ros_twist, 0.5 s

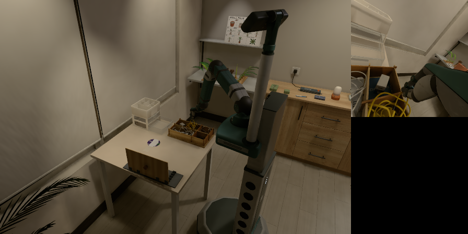R 569 -261 112, 15 9 -98, 75 -66 6, 0, tips 14 42 124, 24 46 124, 5 49 125. Base. Camera -329 1239 1151, 50 -70 -51, -82 -58 0

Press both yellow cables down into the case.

twist: {linear: {x: 0.007, y: -0.001, z: -0.003}, angular: {x: -0.11, y: -0.05, z: 0.08}}
gripper: {position: 0.000}
thumb: {thumb_x: 0.000, thumb_y: 0.000, thumb_z: 0.000}
index: {index_x: 0.000, index_y: 0.000, index_z: 0.000}
middle: {middle_x: 0.000, middle_y: 0.000, middle_z: 0.000}
cmd_vel: {linear: {x: 0.000, y: 0.000}, angular: {z: 0.000}}
